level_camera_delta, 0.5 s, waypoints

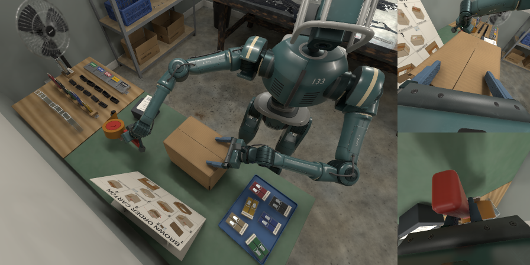R -387 864 514, -57 77 28, -68 -25 -69, 22. L 42 742 365, -85 42 33, 36 0 93, 105. Base. Camera 1830, -3 85 52, 100 3 0

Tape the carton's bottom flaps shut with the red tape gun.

R517441462462518507480 L500508499499500497500 B500500500
